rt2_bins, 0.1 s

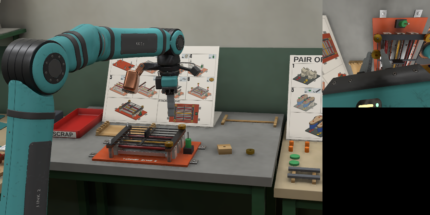R 747 4 112, 0 -1 -100, -86 -51 0, 24. Camera -598 -880 598, 79 54 -28, 55 -83 -4

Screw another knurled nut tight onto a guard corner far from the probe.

0 121 148 130 128 128 164 254
